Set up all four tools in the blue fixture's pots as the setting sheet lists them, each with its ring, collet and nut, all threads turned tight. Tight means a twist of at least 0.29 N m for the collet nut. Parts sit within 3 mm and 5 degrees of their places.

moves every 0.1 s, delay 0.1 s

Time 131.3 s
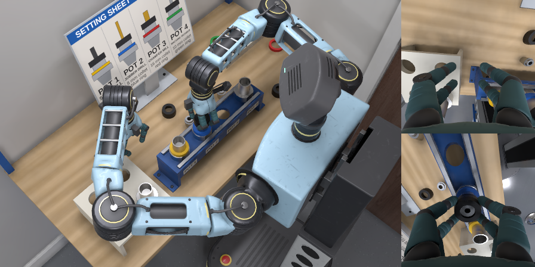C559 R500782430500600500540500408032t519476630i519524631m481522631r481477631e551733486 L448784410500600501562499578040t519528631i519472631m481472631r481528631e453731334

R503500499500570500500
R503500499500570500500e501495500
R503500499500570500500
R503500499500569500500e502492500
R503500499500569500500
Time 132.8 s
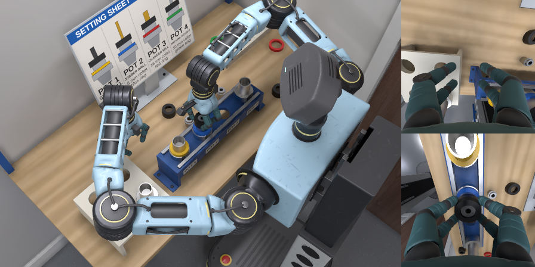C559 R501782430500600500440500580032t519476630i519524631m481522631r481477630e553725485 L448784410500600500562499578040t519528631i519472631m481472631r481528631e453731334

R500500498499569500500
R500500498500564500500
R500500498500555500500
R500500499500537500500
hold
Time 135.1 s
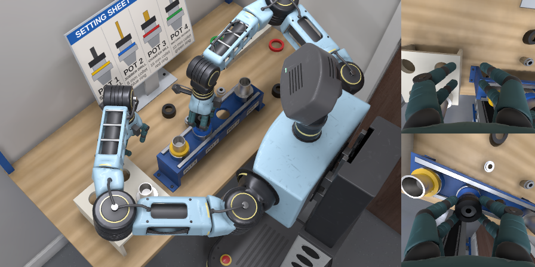C559 R500782429500600500530500595037t519475630i519527630m481525631r481475631e553721484 L448784410500600501562499578040t519528631i519472631m481472631r481528631e453731334

R501500500500431500500m500508500r500494500e498510502
R501500500500428500500i500502500m500505500
R502500500500427500500t499499501m500501501
R502500500500427500500i500500501
R502500500500427500500m500499500e498509501
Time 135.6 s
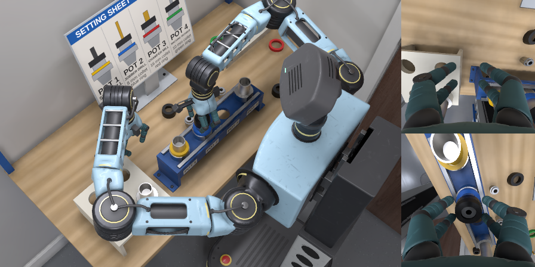C559 R500782429500600500442500581048t519468630i519532630m481533631r481468631e553725485 L448784410500600501562499578040t519528631i519472631m481472631r481528631e453731334

R501500500500427500500
R501499500500427500500
R501499500500427500500
R501499500500427500500e498508500
R501500500500427500500
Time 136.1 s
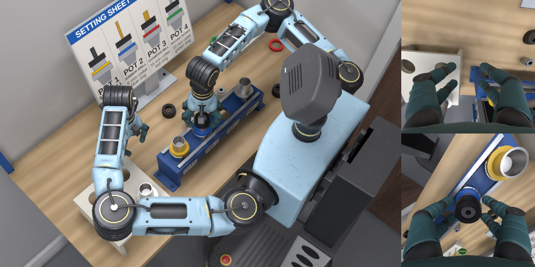C559 R500782429500600500400500493049t518468631i519532631m481532631r481468631e552729486 L448784410500600501562499578040t519528631i519472631m481472631r481528631e453731334

R502500500500427500500
R502500500500426500500e498507500
R501500500500426500500
R501500500500427500500
R501500500500427500500
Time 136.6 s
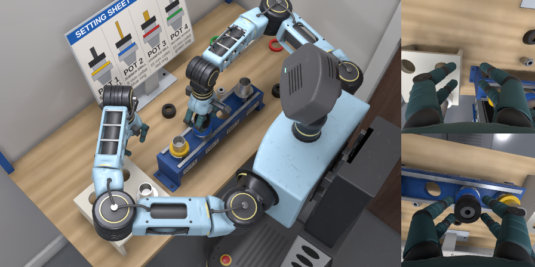C559 R500782430500600500454500411049t518468631i519532631m481532631r481468631e551732486 L448784410500600501562499578040t519528631i519472631m481472631r481528631e453731334

R501499499500427500500e499505500
R501499500500427500500
R502500500501427500500
R502500500500427501500
R502500499500426501500e500503500
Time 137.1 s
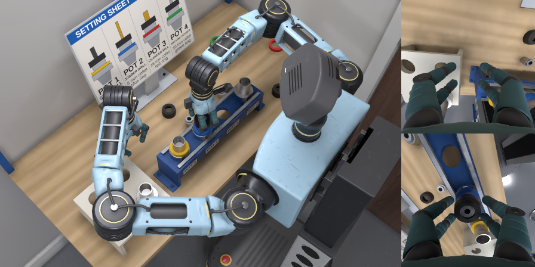C559 R500782430501600500551500414049t518468631i519532631m481532631r481468631e551735486 L448784410500600501562499578040t519528631i519472631m481472631r481528631e453731334

R501499500500426500500
R501499500500427500500
R501499500500427500500
R501500500500428501500
R502500500500433501500e501502501
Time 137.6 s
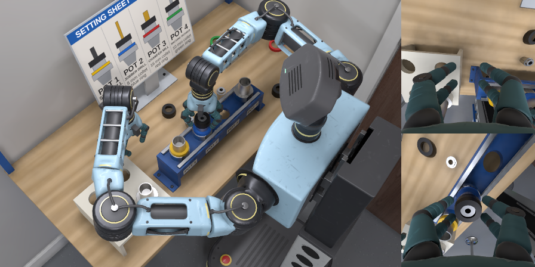C559 R500782429500600500600500499049t518468631i519532631m481532631r481468631e551737486 L448784410500600501562499578040t519528631i519472631m481472631r481528631e454732334

R502500500500443501500
R502500500500461500500
hold
R501499500
hold
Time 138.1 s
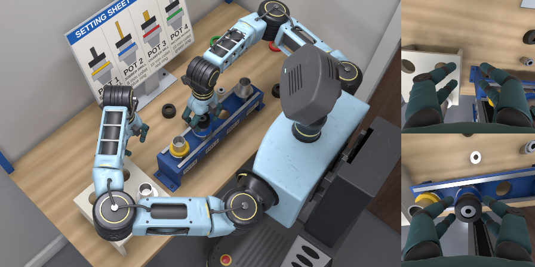C559 R500783429500600500576500565049t518468631i519532631m481532631r481468631e551738486 L448784410500600501562499578040t519528631i519472631m481472631r481528631e454731334

hold
hold
Rt500505500i500495500m500495500r500505501
R501500500
Rt500505500i500495500m500495500
R501500500500501500500t500505500i500494500m500495500r500505500
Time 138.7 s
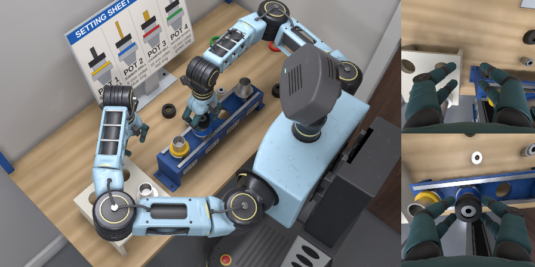C559 R500782429500600500575500566042t518471631i519529631m481529631r481471631e551738486 L448784410500600501562499578040t519528631i519472631m481472631r481528631e454731334

Rt500505500i500494500m500495500r500506500
Rt500506500i500499500m500495500r500506500
R501499500500501500500t500501500m500499500r500502500
R501499500500504500500t500504499i500492498m500494499r500506498
R502500500500516501500t500508497i500484495m500487496r500512496
